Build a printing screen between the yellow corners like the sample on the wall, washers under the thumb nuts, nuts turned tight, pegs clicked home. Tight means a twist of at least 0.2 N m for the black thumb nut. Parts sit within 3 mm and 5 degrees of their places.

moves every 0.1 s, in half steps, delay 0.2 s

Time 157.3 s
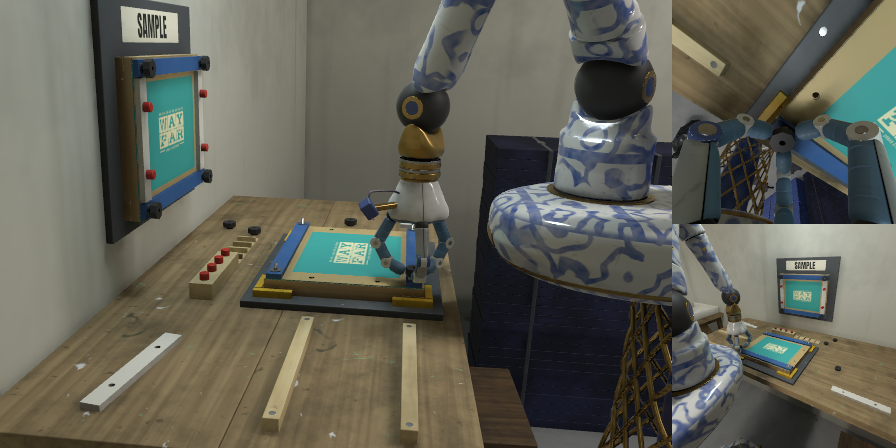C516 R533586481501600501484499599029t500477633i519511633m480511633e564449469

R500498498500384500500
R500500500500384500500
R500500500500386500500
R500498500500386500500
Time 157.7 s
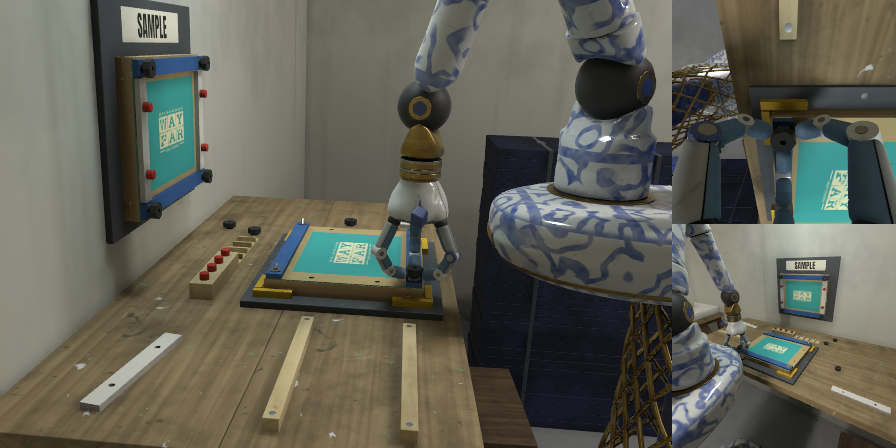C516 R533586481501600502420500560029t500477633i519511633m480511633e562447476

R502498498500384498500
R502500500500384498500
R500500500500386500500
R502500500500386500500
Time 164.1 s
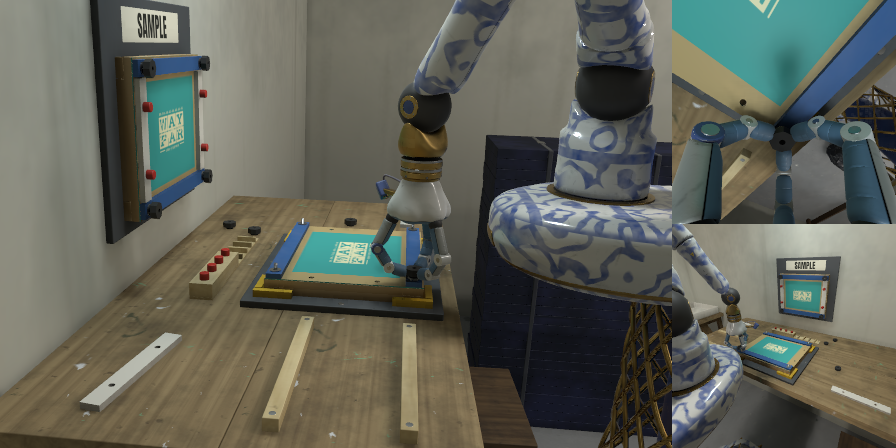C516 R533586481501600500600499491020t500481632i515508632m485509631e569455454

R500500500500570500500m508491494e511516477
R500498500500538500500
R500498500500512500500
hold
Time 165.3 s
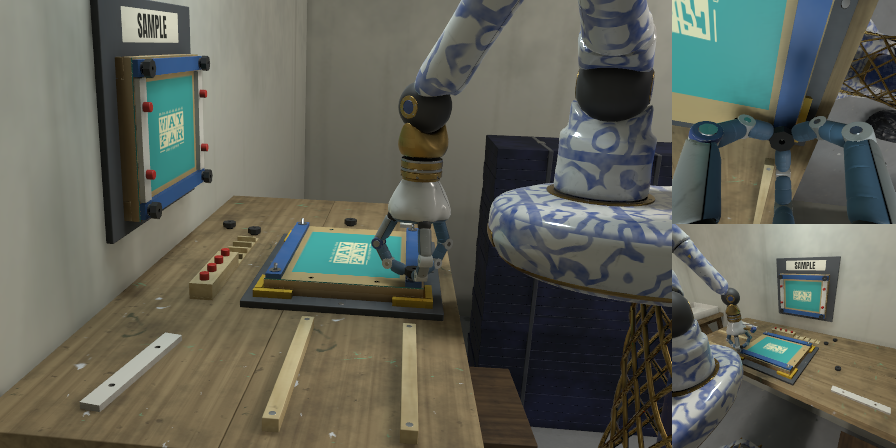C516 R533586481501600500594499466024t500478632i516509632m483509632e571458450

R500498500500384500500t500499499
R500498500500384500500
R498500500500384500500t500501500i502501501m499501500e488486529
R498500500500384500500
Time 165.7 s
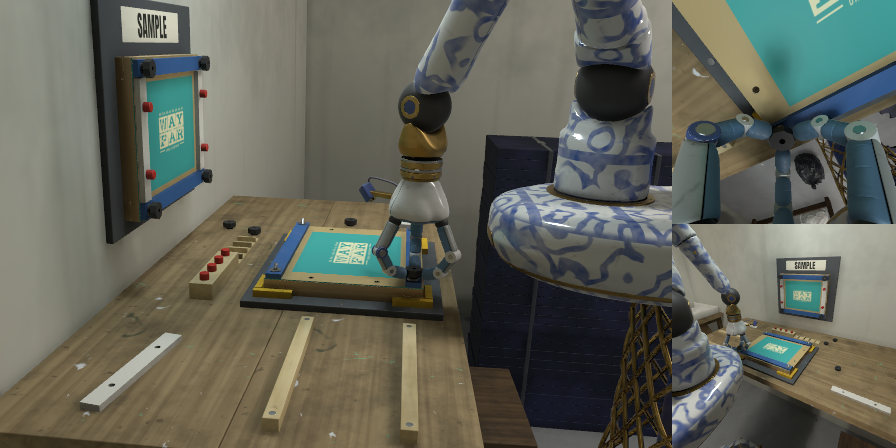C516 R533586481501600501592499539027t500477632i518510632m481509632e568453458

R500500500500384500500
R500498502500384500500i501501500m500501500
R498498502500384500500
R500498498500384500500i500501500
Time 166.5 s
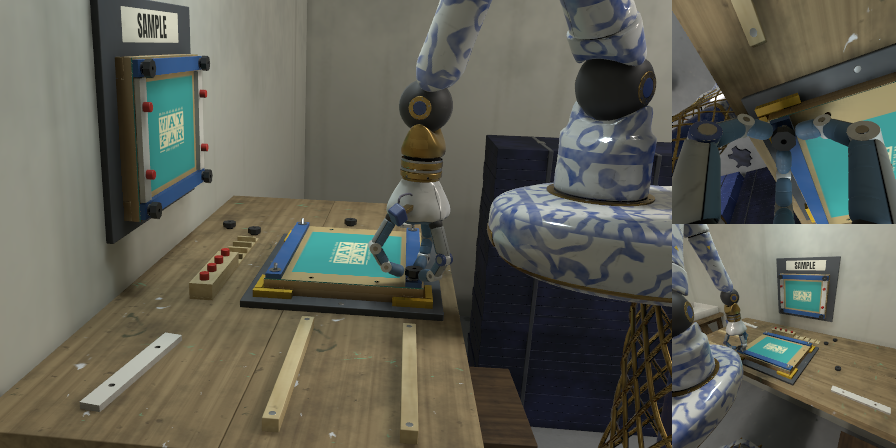C516 R533586481500600502435499576029t500478632i520511632m480511632e563448474

R500498498500386500500
R500500500500386500500
R502500500500384498500
R500500500500384498500
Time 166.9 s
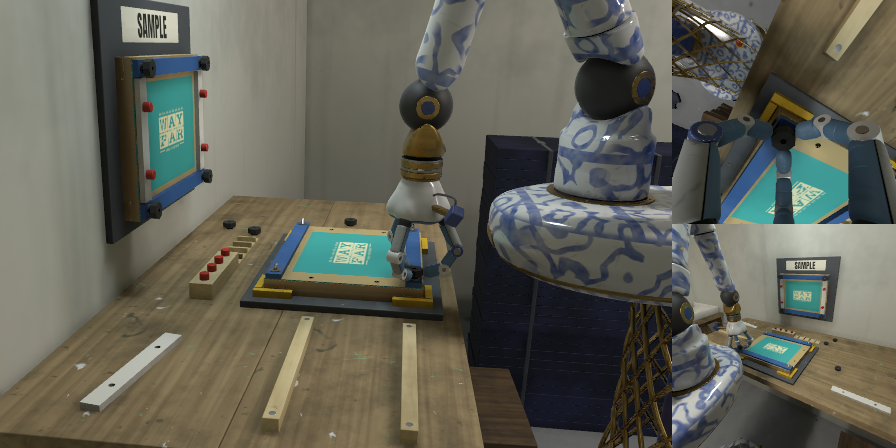C516 R533586481500600501400500498029t500478632i519511632m480511632e561446481

R500500500500386500500
R502500500500386500500
R502498500500386500500
R502498502500386500500
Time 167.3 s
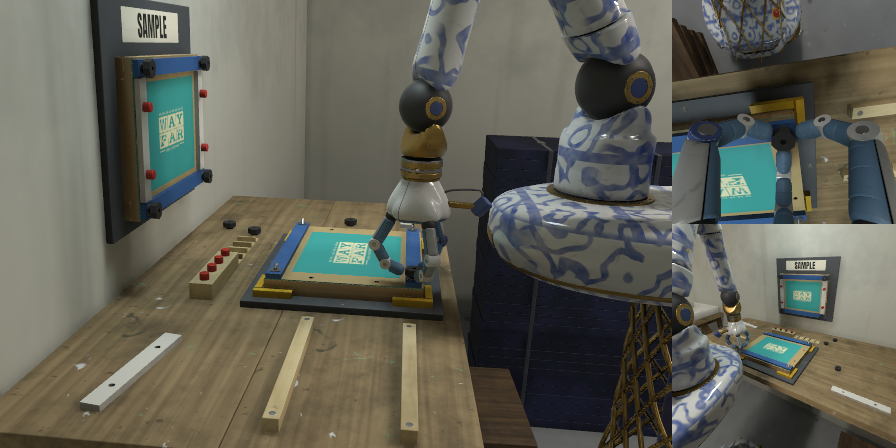C516 R533586481500600500430500429029t500478632i519511632m480511632e559446488

R502500502500384500500
R500500502500384500500
R500500500500386500500
R500500500500386500500e492504527
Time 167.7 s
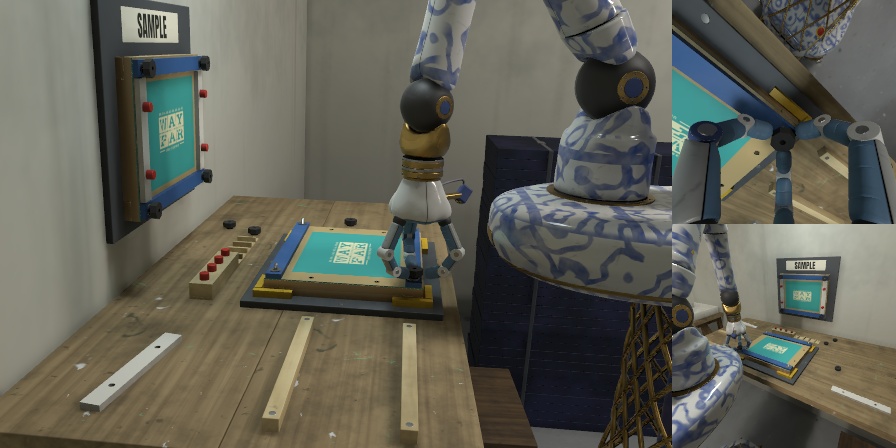C516 R533586481500600500521500402029t500478632i519511632m480511632e557446494

R500498502500384500500
R500498502500384500500
R500500502500386500500
R500500502500386500500
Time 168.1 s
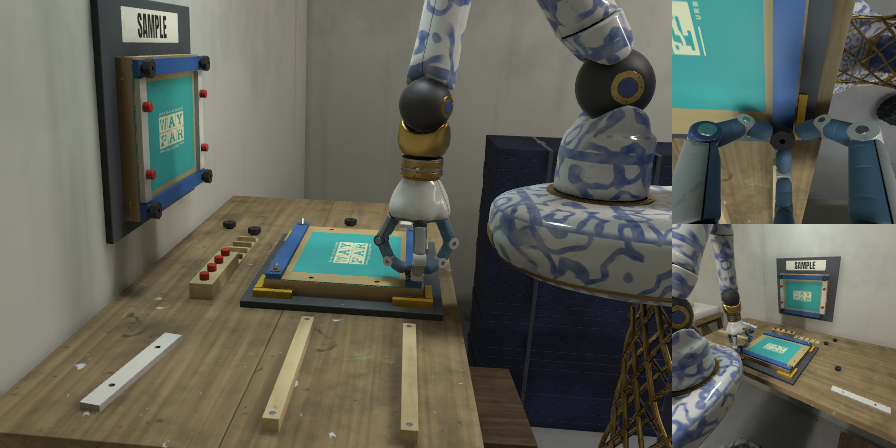C516 R533586481501600500589499454029t500478632i519511632m480511632e555447501

R500500500500384500500
R500500500500384500500
R500500500500390500500
R500500502500408500500
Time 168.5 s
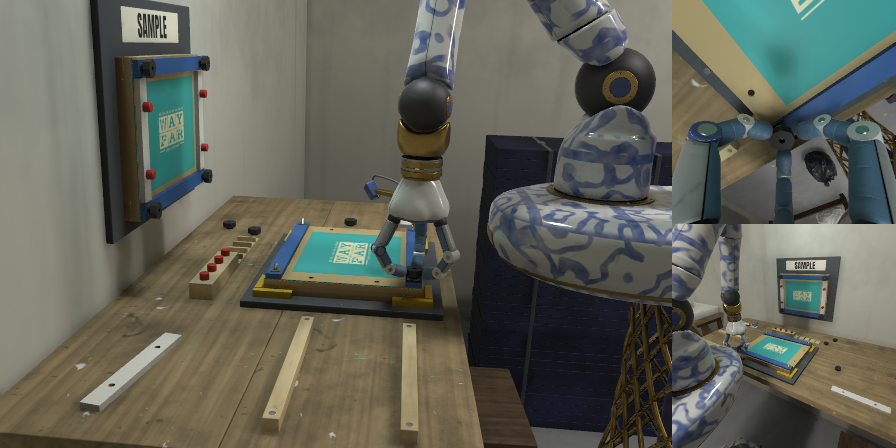C516 R533586481501600500592499539029t500478632i519511632m480511632e553449510

R498500502500430500500
R500500500500462500500
hold
hold
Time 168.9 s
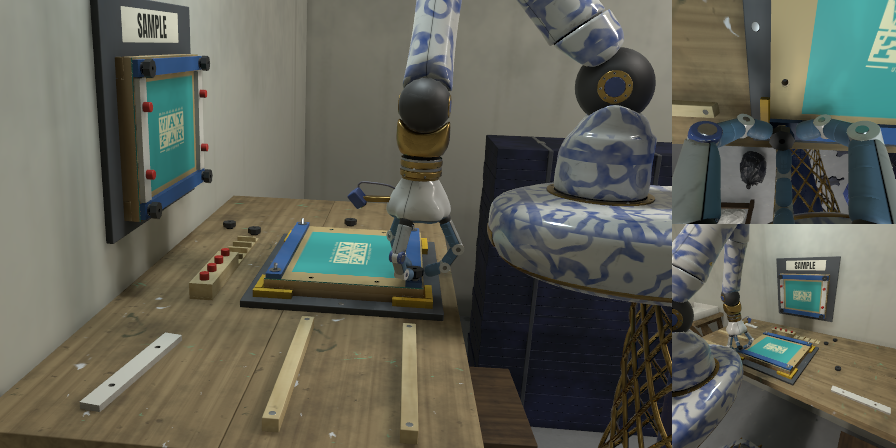C516 R533586481501600500552499586029t500478632i519511632m480511632e551452517

hold
Rt500503500i498499500m502499500
R500498500500504500500t500505500i496498500m504498500
R500498500500514500500t500500501m504498500
R500500500500524500500t500499500i496498500m504498500
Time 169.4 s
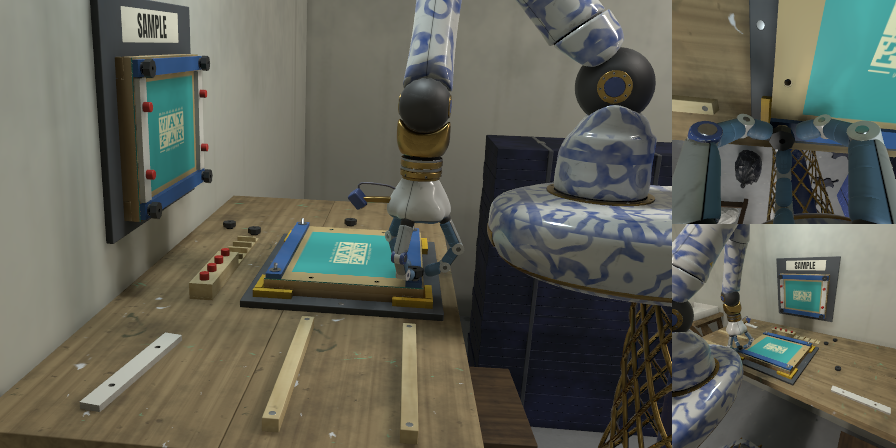C516 R533586481501600500550499586028t500478632i519511632m481511632e551452517

R500500500500546500500i496497500m499500500
R500500500500572500500t500503498i498499498m502498498
R502500500500594500500t500507497i494497496m507495496e508486463
R502500500500608500500t500510495i490495493m511493492
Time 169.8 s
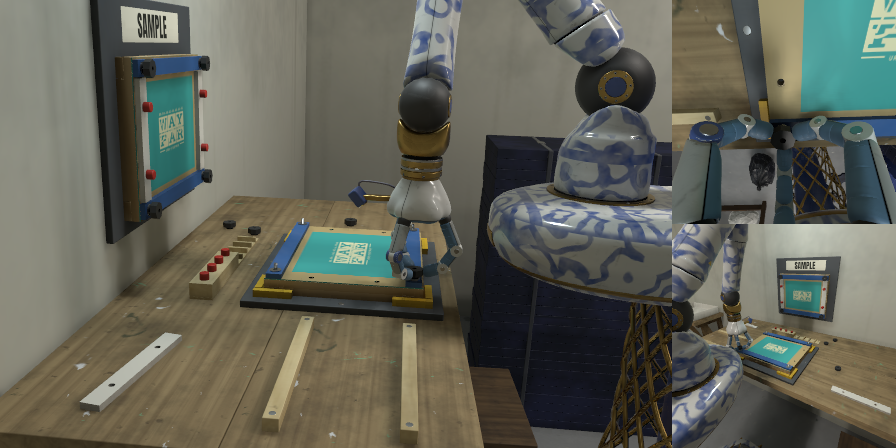C516 R533586481501600500567499574024t500478633i516509633m483510633e552452515

R502500500500612500500i489495493m511492492
R502498500500614500500
R500498500500614500500
R500500500500614500500
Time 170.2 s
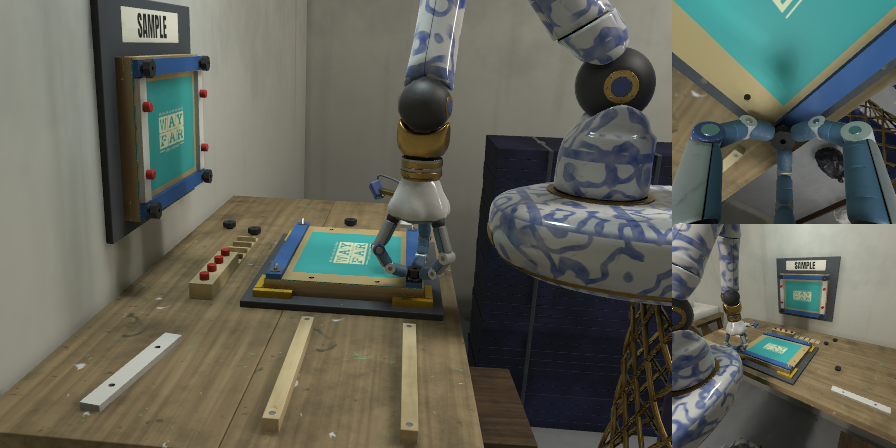C516 R533586481501600500600499506021t500480632i515508632m484510632e553449508

R500500500500614500500
R500498500500612500500
R500498500500612500500
R500500500500614500500
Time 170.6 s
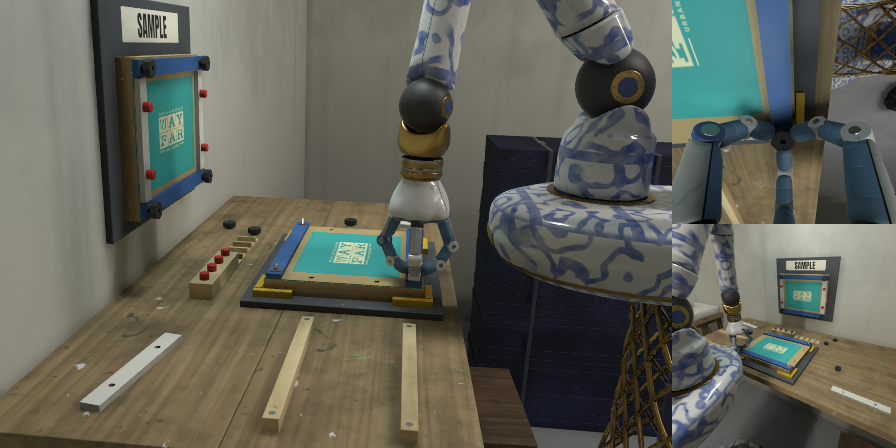C516 R533586481501600499569499428021t500480632i515508632m484509632e555447500

R500500500500614500500
R500498500500612500500
R498500500500612500500
R498500500500614500500e510500465
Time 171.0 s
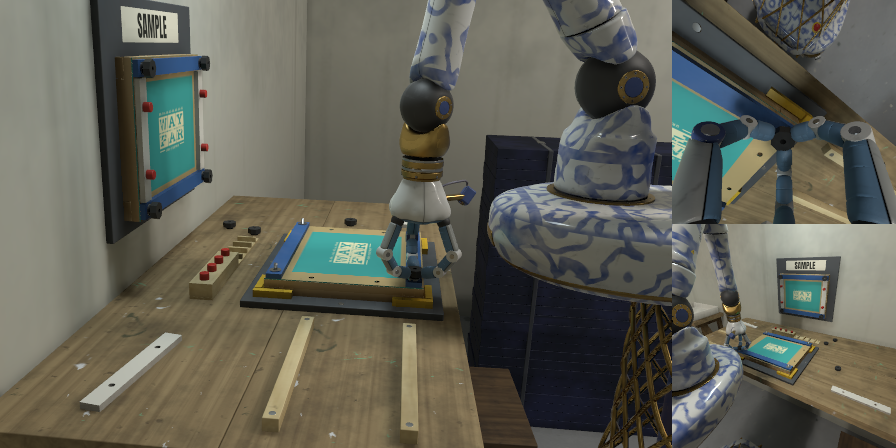C516 R533586481500600500490500401021t500480632i515508632m484510632e557446493

R500500500500614500500
R500500500500614500500
R498500502500612500500
R498500502500612500500
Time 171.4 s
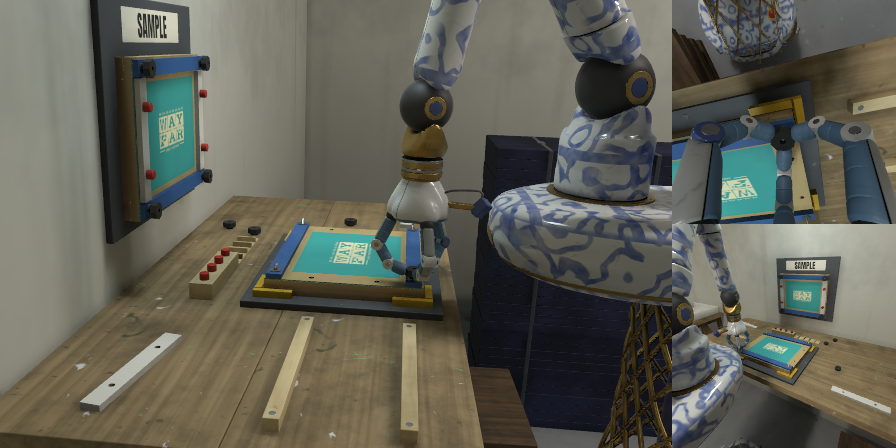C516 R533586481500600500418500443021t500480632i515508632m484509632e559446486

R500500502500614500500
R500500502500614500500
R500500502500612500500
R500500502500612500500
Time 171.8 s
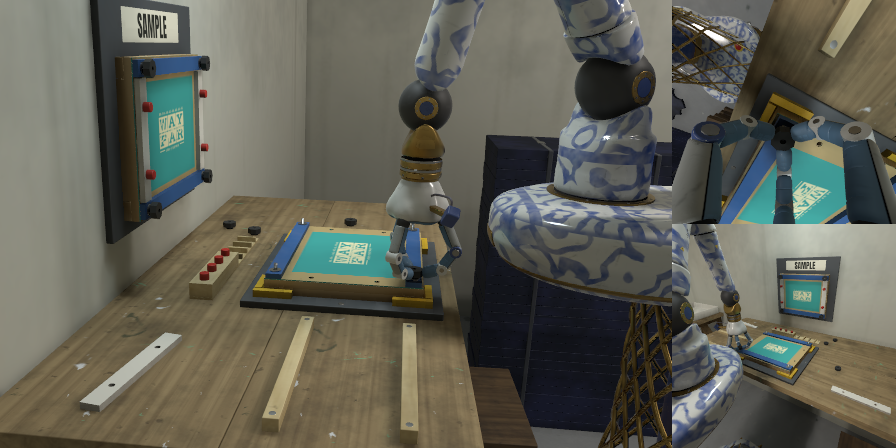C516 R532586481500600501401500515021t500480632i515508632m484509632e561447480

R502500502500612500500
R502500502500614500500
R502500502500614500500
R502500502500612500500e514514456
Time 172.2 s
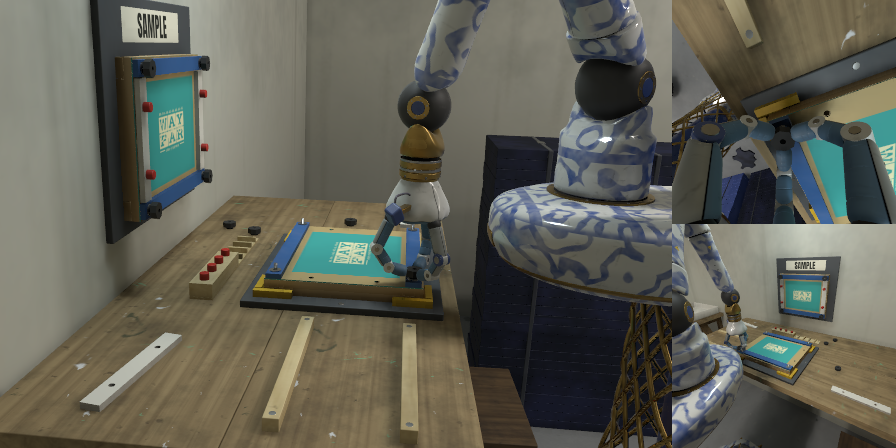C516 R532586481501600501447499585021t500480632i515508632m484509632e563448473

R502500502500612500500i489496493m510492493
R502500500502614500500
R502500500502614500500
R502500500500614500500
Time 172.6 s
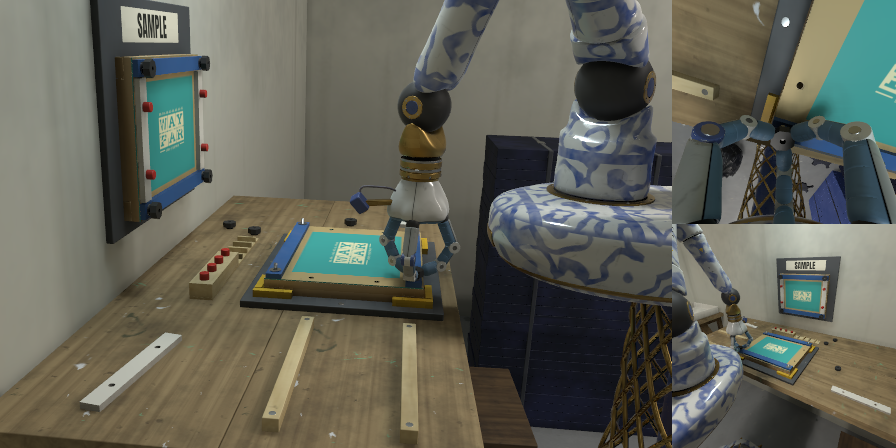C516 R533586482501600501540499591021t500480632i515508632m484509632e566451465

R502500500500614500500
R502500500500612500500
R500500500500612500500
R500500500502610500500e514522462
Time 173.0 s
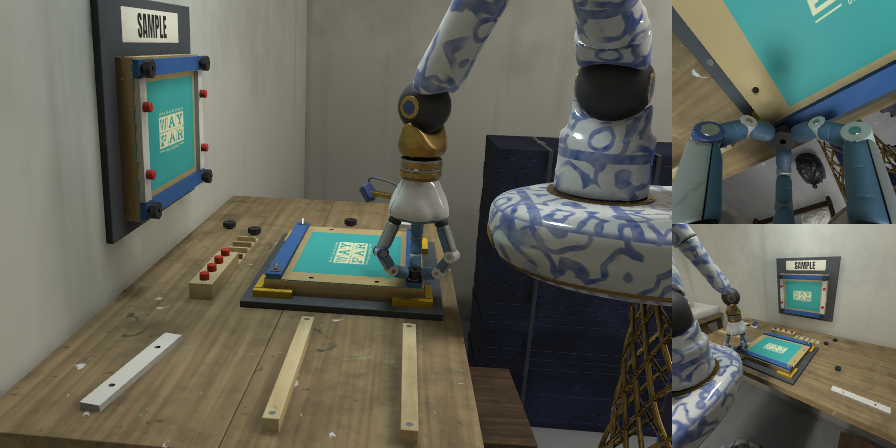C516 R533586482501600501596499528021t500480632i515508632m484509632e568454456

R500500498502592500500
R500500500500570500500
R500500500500538500500
R500500500500512500500t500506497i491497494m509493494
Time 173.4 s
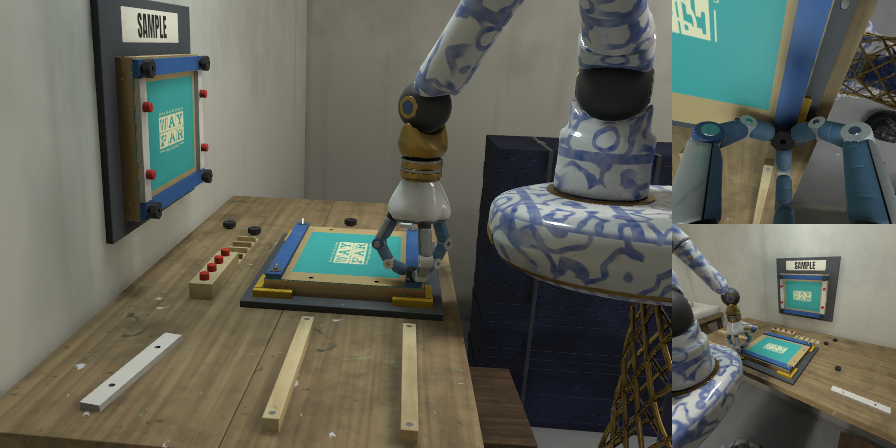C516 R533586481501600501588500452021t500480632i515509632m484509632e571458449

Rt500505497i492498495m507494495
hold
Rt500504498i494498497m506496497
R500500500500492500500t500501499i498499499m502498499
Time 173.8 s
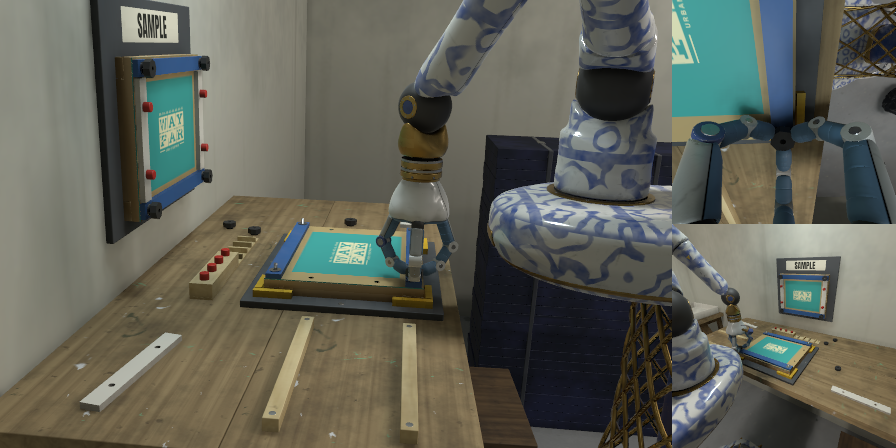C516 R533586481501600500578500437021t500480632i515509632m484509632e571459449

R500500500500482500500t500499500i501500500m500501500
R500500502500462500500t500499500i501500500m499501500
R500500502500438500500t500498500i502501500m499501500
R500500502500412500500t500498500i502501500m499501500e494488518
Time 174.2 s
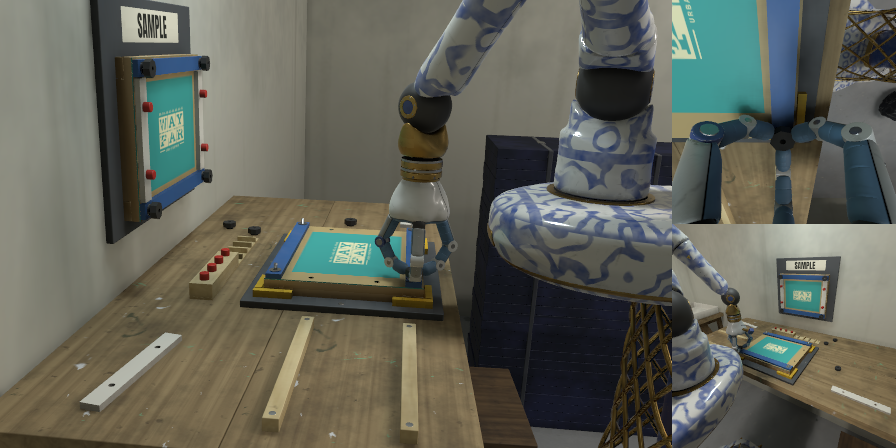C516 R533586481501600500581500441022t500479632i515509632m483509633e571459449

R500500502500394500500
R500500500500388500500
R498498500500386500500i502500500m499501500
R500498502500386500500
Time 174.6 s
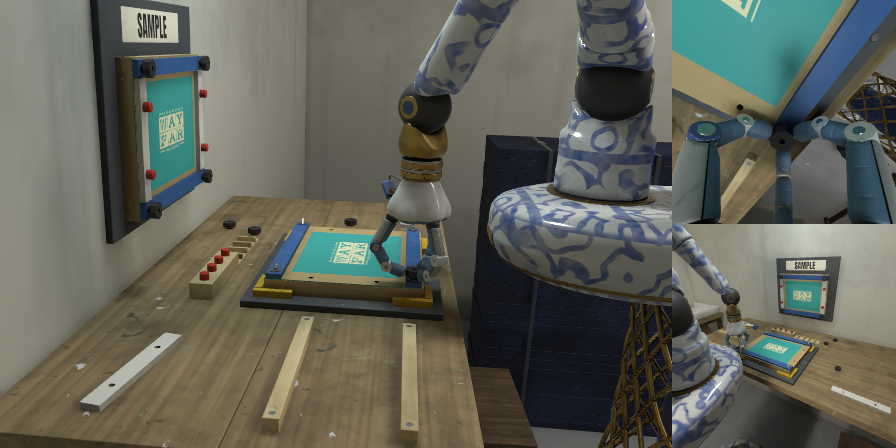C516 R533586482501600501600499501027t500477632i517511632m481510633e569456453

R500498500500386500500
R498500500500386500500i501501500
R498500500500386500500
R498498500500386500500
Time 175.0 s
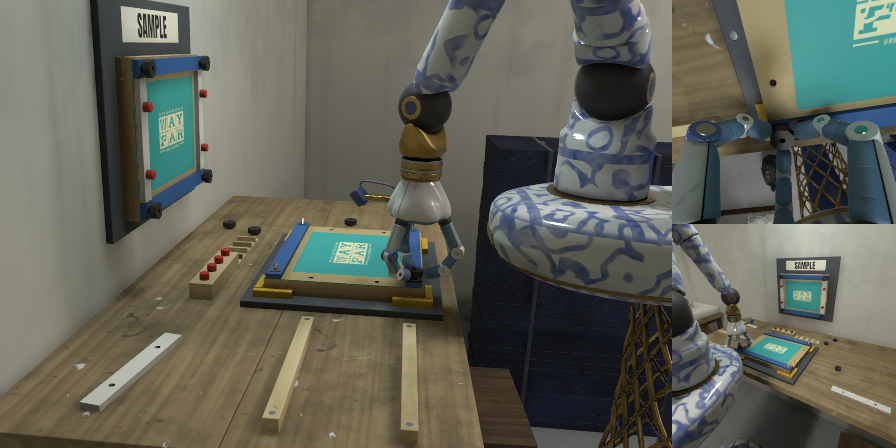C516 R533586482501600501564498577029t500477633i519511632m481511633e567452462

R500498500500386500500
R500500500500386500500
R500500500500386498500
R500498500500386498500
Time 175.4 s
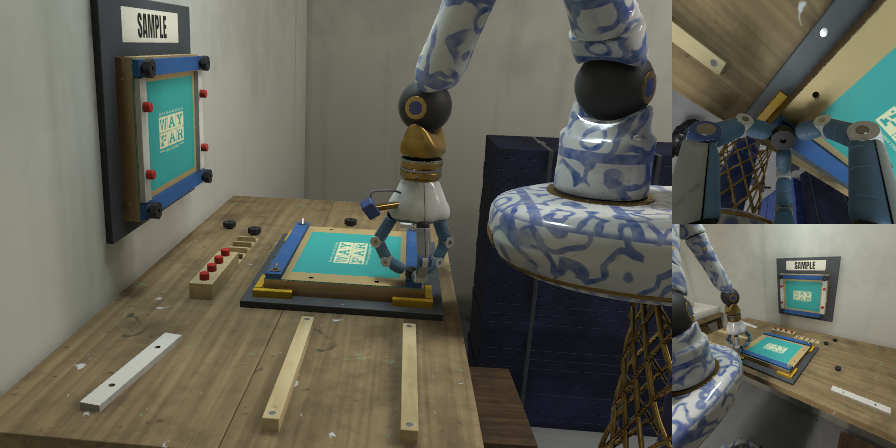C516 R533586481500600502483498598030t500477633i519511632m480511633e564449470

R500500500500388500500
R500500500500388500500
R500498498500386498500
R500498498500386498500
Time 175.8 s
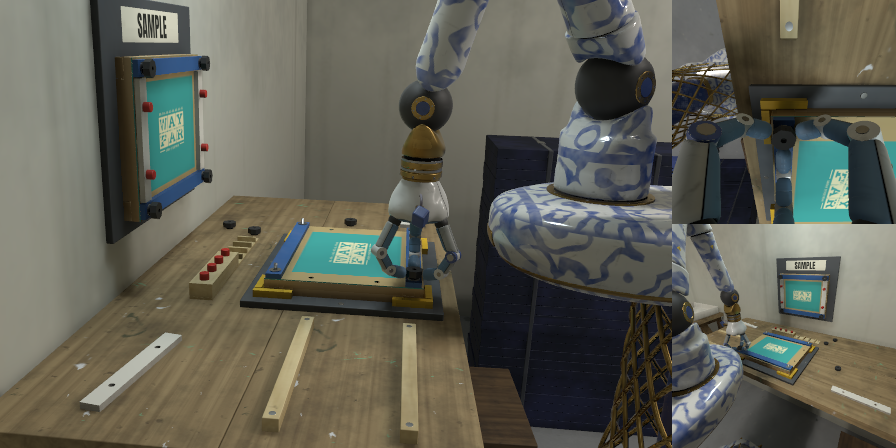C516 R533586481500600502414499550030t500477633i519512632m480511633e562447478

R500500500500388500500
R502500500500388500500
R502500500500386498500
R502500500500386498500
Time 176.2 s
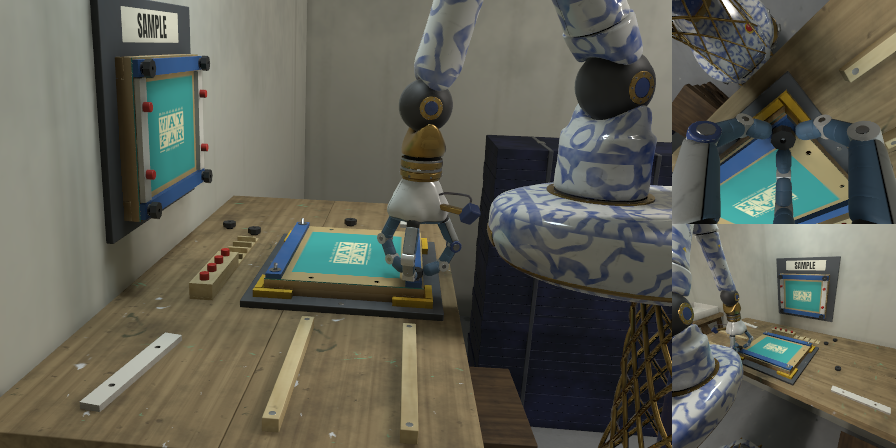C516 R532586481500600501403500477030t500477633i519512632m480511633e560446484

R500500500500390500500
R500500500500408500500
R502500500500432500500e496500511
R502500502500464500500
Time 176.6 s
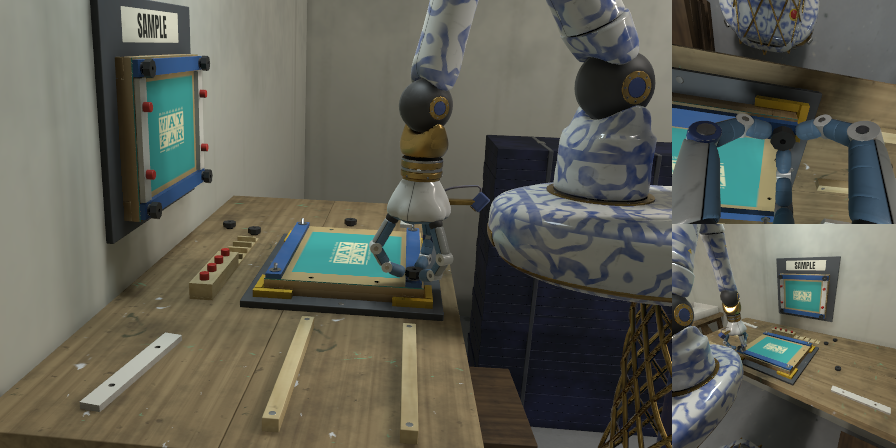C516 R533586481500600500464500407030t500477633i519512632m480511633e558446491

R500500500500488500500
hold
hold
R502498500500504500500t500503500i498499501m503499500
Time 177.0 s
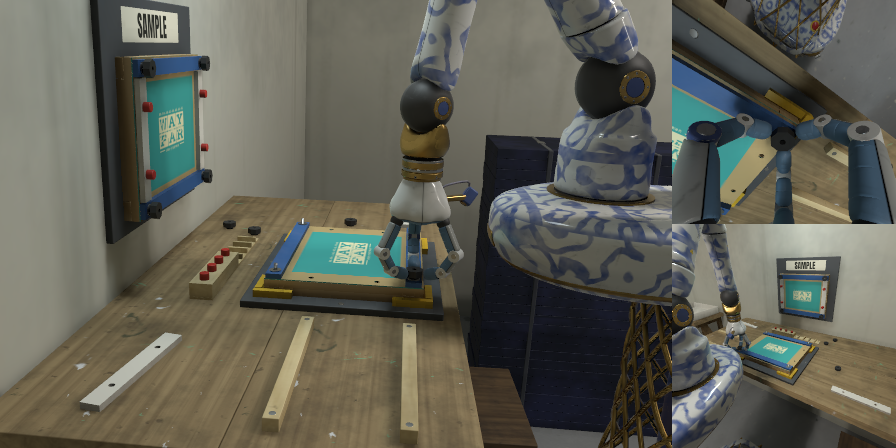C516 R533586481500600500496500400030t500477633i519512632m480511633e557446493

R500498502500506500500t500505500i496498501m505498500
R500500502500512500500t500505500i496497500
R500500500500524500500t500501500i495497500m500499500
R500500500500548500500i499499499m501498499
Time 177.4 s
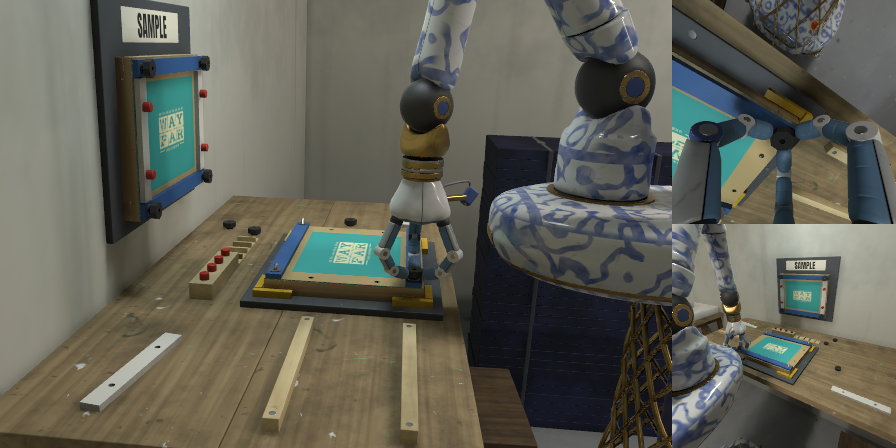C516 R533586481500600500494500400026t500479633i518511633m482510633e558446492

R500500500500570500500t500505497i493496495m508494495
R498500500500580500500t500509494i488493491m514491490
R498500500500582500500t500513492i483491487m518489486
R500500500500582500500
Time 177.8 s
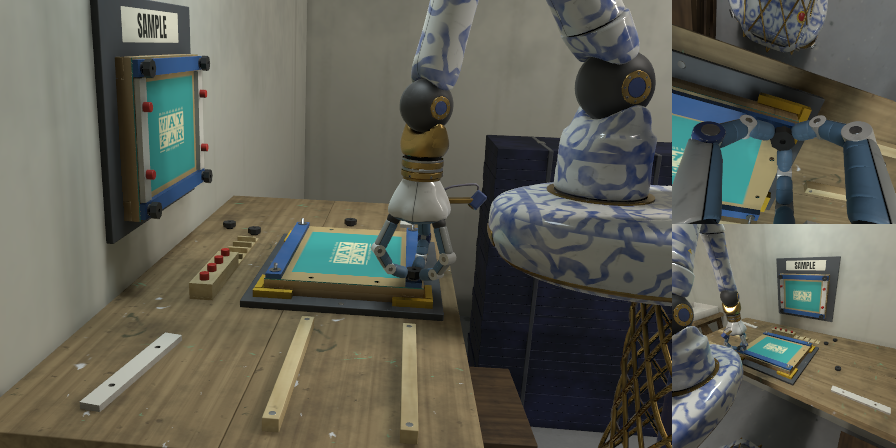C516 R533586481500600500460500408022t500480633i516509633m484510633e558446490

R500500502500582500500m516488487
R500500502500582500500i483493488
R500500502500580500500
R500500502500570500500
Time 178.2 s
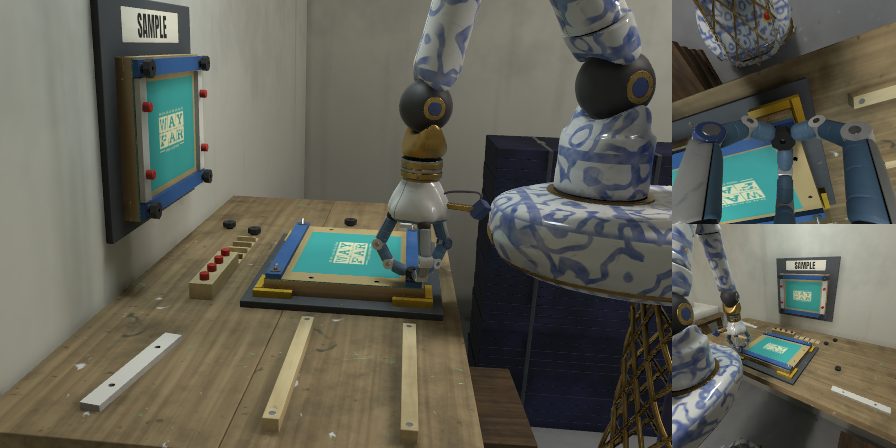C516 R533586481500600501414501449021t500481632i516508632m485511632e559446486

R500500502500560500500
R500500502498556500500
R500500502498554500500
R500500502500552500500
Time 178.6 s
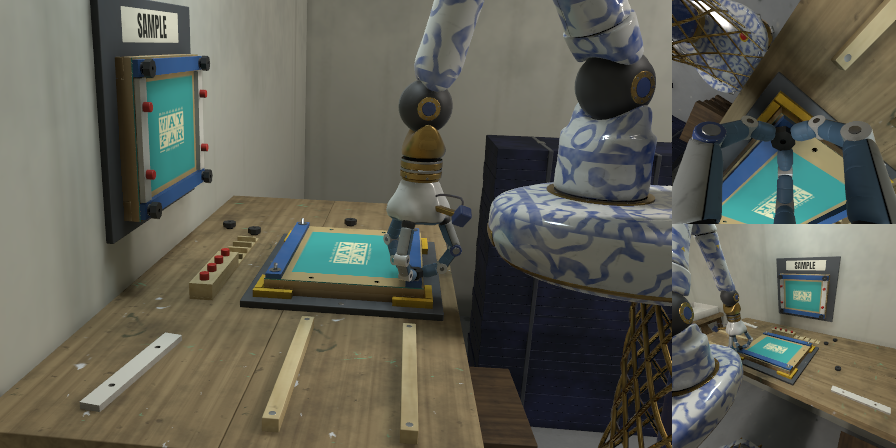C516 R533586481500600501400500501021t500481632i516508632m485510632e560447481

R500500502500554500500
R500500502500554500500
R500500502500554500500i482494488m515487486e508504480
R500500502500554502500
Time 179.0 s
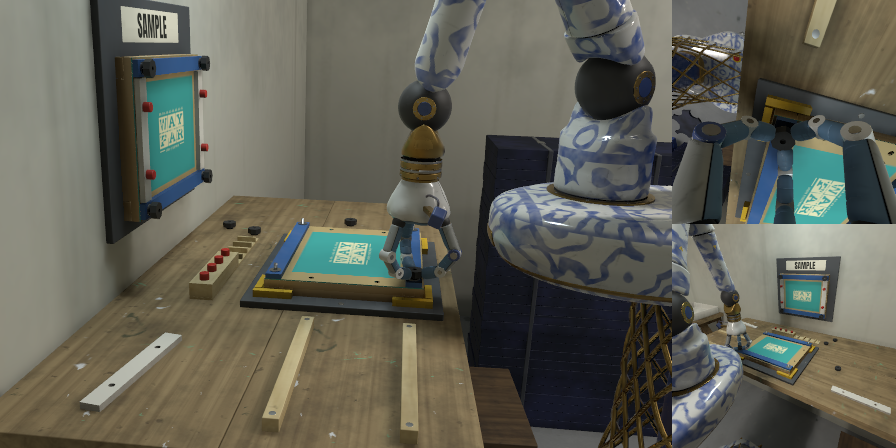C516 R533586481501600501409500541021t500481632i516508632m485510632e561447479

R500500502500554502500
R500500502500552500500
R500500502500552500500
R500500502500554500500
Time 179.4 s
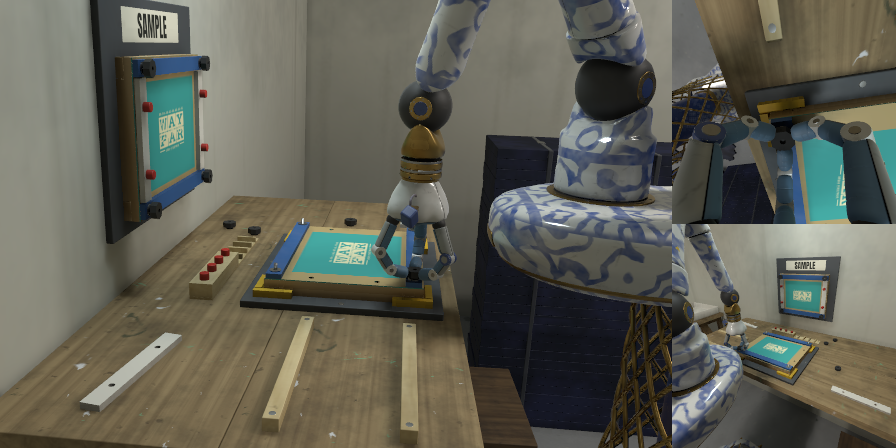C516 R533586481500600502433499575021t500481632i515508632m485510632e563448474

R500500502500554502500
R500500502500554502500
R500500502500554500500
R502500502500554500500
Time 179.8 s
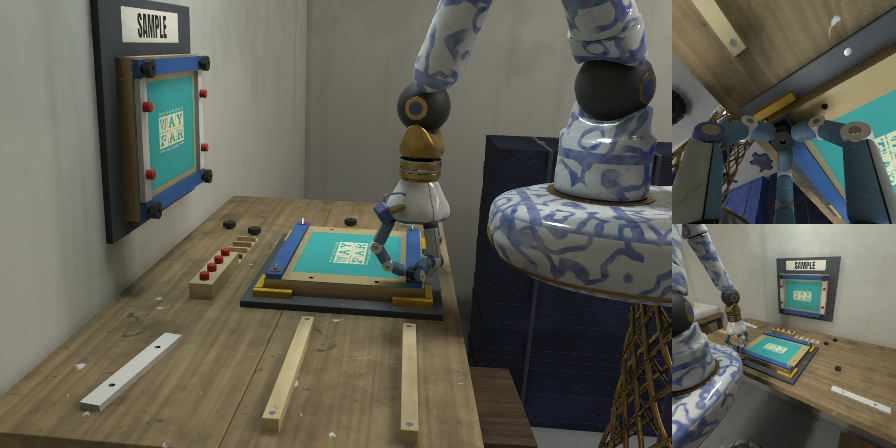C516 R532586481501600502469499595021t500481632i515508632m485510632e564449471

R502500502500554502500t500512492m515486486
R502500502500554500500
R502500502500554500500
R502500502500554500500
